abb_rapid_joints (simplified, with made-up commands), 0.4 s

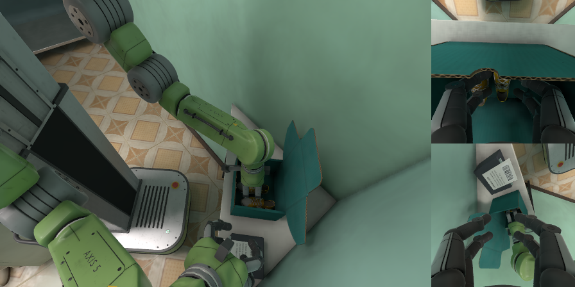R joints 31 -34 49 104 165 138 -39, 409 -228 249, 39 43 -81, -84 52 -13, 39, tips 18 -28 146, 18 28 146, -18 28 146, -18 -28 146. L joints -31 1 30 57 24 -95 -33, 492 -24 45, 18 -1 -98, 6 100 0, 39, tips 19 28 147, 18 -28 147, -18 -28 147, -18 28 147. Torso joints 752. Base. Camera 352 -270 701, 1 52 -85, 100 5 4
T_ROB_R: MoveAbsJ [31.0,-34.0,49.2,104.2,164.5,137.5,-38.7], v10, fine, tool0;
T_ROB_R: g_MoveTo 39.5;
T_ROB_R: Set_thumb [18.4,-27.8,146.3];
T_ROB_R: Set_index [18.4,27.7,146.4];
T_ROB_R: Set_middle [-18.4,27.7,146.4];
T_ROB_R: Set_ring [-18.4,-27.7,146.4];
T_ROB_L: MoveAbsJ [-30.9,1.1,30.4,57.3,23.9,-95.2,-33.4], v10, fine, tool0;
T_ROB_L: g_MoveTo 39.5;
T_ROB_L: Set_thumb [18.5,27.6,147.0];
T_ROB_L: Set_index [18.4,-27.9,146.6];
T_ROB_L: Set_middle [-18.4,-27.9,146.9];
T_ROB_L: Set_ring [-18.4,27.7,146.9];
Set_torso [751.9];
Set_base [0.0,0.0,0.0];

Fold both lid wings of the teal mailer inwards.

T_ROB_R: MoveAbsJ [31.0,-34.0,49.2,104.3,164.5,137.5,-38.6], v10, fine, tool0;
T_ROB_R: g_MoveTo 39.2;
T_ROB_R: Set_thumb [18.4,-28.3,145.6];
T_ROB_R: Set_index [18.4,27.4,146.7];
T_ROB_R: Set_middle [-18.4,27.4,146.7];
T_ROB_R: Set_ring [-18.4,-27.4,146.7];
T_ROB_L: MoveAbsJ [-28.6,-5.7,42.7,65.7,32.8,-112.7,-35.1], v300, fine, tool0;
T_ROB_L: g_MoveTo 39.4;
T_ROB_L: Set_index [18.4,-27.4,146.4];
T_ROB_L: Set_middle [-18.4,-28.1,146.8];
T_ROB_L: Set_ring [-18.4,27.9,146.8];
Set_base [0.0,0.1,0.0];
